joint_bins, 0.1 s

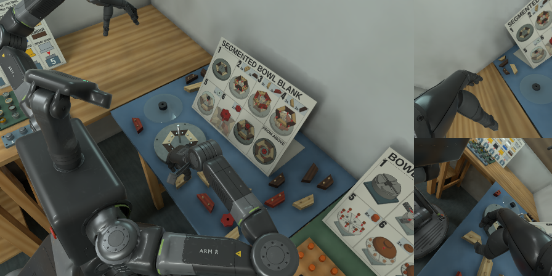R joints 103 47 -90 132 103 -54 -14, 304 -45 55, 0 0 -100, -12 99 0, 37, tips 15 22 124, 24 74 125, 6 74 125, -10 40 66, -21 39 60. L joints 17 107 28 102 105 -86 20, 395 433 302, 0 0 -100, -100 0 0, 96, tips 15 12 123, 21 -106 124, 4 -106 125, -13 -107 122, -28 -104 102. Torso joints 204. Base. Camera 59 -530 931, 36 50 -79, 80 -59 -1

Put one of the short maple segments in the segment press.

128 128 128 128 128 128 128 106 128 128 128 128 128 128 128 128 128 128 128 128 128 128 128 128 128 128 128 128 128 128 255 128 128 128 128 128 128 128 128 128 128 128 128 128 128 128 128 128 128 128
